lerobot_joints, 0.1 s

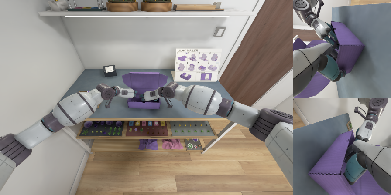R joints 81 39 -77 94 69 -32 -52, 787 -17 843, 58 8 -81, -5 100 6, 56, tips 19 19 153, 28 94 154, 6 97 155. L joints 65 44 -54 97 62 -34 -68, 819 134 870, 76 0 -65, 0 100 0, 9, tips 21 -46 152, 30 -75 153, 6 -76 154. Torso joints 482. Base. Head 0 45. Camera 192 0 1448, 71 0 -70, 0 -100 0
{"right_j1.pos": 81.1, "right_j2.pos": 38.7, "right_j3.pos": -77.3, "right_j4.pos": 94.1, "right_j5.pos": 69.4, "right_j6.pos": -32.0, "right_j7.pos": -52.3, "right_grip.pos": 47, "right_thumb_x.pos": 19.0, "right_thumb_y.pos": 19.5, "right_thumb_z.pos": 153.1, "right_index_x.pos": 27.9, "right_index_y.pos": 94.4, "right_index_z.pos": 154.1, "right_middle_x.pos": 6.2, "right_middle_y.pos": 96.6, "right_middle_z.pos": 154.5, "left_j1.pos": 64.7, "left_j2.pos": 44.0, "left_j3.pos": -54.3, "left_j4.pos": 97.3, "left_j5.pos": 62.2, "left_j6.pos": -33.7, "left_j7.pos": -67.8, "left_grip.pos": 8, "left_thumb_x.pos": 21.2, "left_thumb_y.pos": -46.0, "left_thumb_z.pos": 151.7, "left_index_x.pos": 30.0, "left_index_y.pos": -75.0, "left_index_z.pos": 153.2, "left_middle_x.pos": 5.9, "left_middle_y.pos": -75.9, "left_middle_z.pos": 154.2, "t1.pos": 482.0, "forward.pos": 0.0, "left.pos": 0.0, "turn_left.pos": 0.0, "pan.pos": 0.1, "tilt.pos": 44.9}

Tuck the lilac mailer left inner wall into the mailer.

{"right_j1.pos": 80.9, "right_j2.pos": 38.0, "right_j3.pos": -77.8, "right_j4.pos": 92.6, "right_j5.pos": 69.3, "right_j6.pos": -32.1, "right_j7.pos": -53.1, "right_grip.pos": 46, "right_thumb_x.pos": 22.6, "right_thumb_y.pos": 20.2, "right_thumb_z.pos": 153.6, "right_index_x.pos": 30.2, "right_index_y.pos": 94.8, "right_index_z.pos": 154.8, "right_middle_x.pos": 6.5, "right_middle_y.pos": 97.2, "right_middle_z.pos": 154.6, "left_j1.pos": 68.5, "left_j2.pos": 44.7, "left_j3.pos": -53.6, "left_j4.pos": 98.8, "left_j5.pos": 67.4, "left_j6.pos": -41.8, "left_j7.pos": -64.1, "left_grip.pos": 16, "left_thumb_x.pos": 21.2, "left_thumb_y.pos": -38.3, "left_thumb_z.pos": 152.2, "left_index_x.pos": 30.0, "left_index_y.pos": -79.9, "left_index_z.pos": 153.7, "left_middle_x.pos": 5.9, "left_middle_y.pos": -79.4, "left_middle_z.pos": 154.1, "t1.pos": 481.1, "forward.pos": 0.1, "left.pos": 0.0, "turn_left.pos": 0.0, "pan.pos": 0.0, "tilt.pos": 44.9}
